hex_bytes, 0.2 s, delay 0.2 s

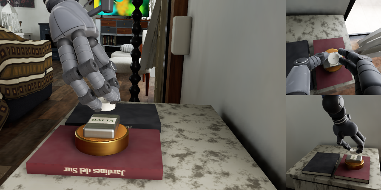R -61 122 447, 47 85 -22, -25 -11 -96, 29, tips 0 -26 177, 15 23 178, -15 28 178. Camera 238, 1 26 96, 100 -4 0

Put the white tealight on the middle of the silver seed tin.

7DA7FA834800800800E94800800800800800800800800800
